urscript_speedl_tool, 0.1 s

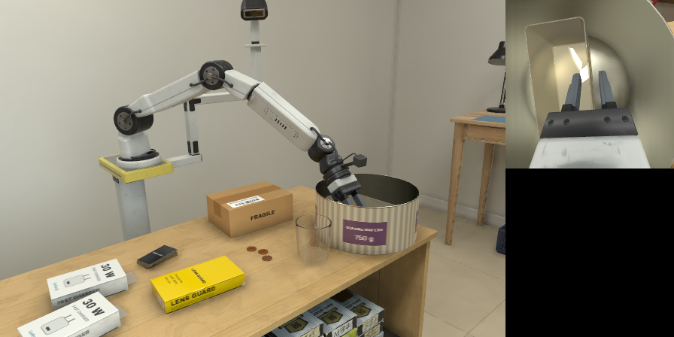R 244 388 890, 41 73 -54, -80 0 -61, 26. Camera 1339, -1 28 96, 100 5 0

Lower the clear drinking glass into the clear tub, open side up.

speedl(in_tool([0.008, 0.000, -0.007, 0.00, 0.00, 0.00]), a=5)
rq_move(157)
